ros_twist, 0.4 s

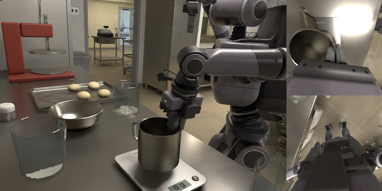R 279 6 1264, 0 0 -100, 0 -100 0, 94. L 281 586 1001, 13 -16 -98, -80 -59 0, 8. Camera 253 1143 1281, 20 -93 -31, -97 -22 5

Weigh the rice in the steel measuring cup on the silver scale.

right_twist: {linear: {x: 0.000, y: 0.000, z: 0.000}, angular: {x: 0.00, y: 0.00, z: 0.00}}
right_gripper: {position: 0.094}
left_twist: {linear: {x: 0.019, y: -0.008, z: -0.029}, angular: {x: 0.07, y: -0.09, z: -0.01}}
left_gripper: {position: 0.000}
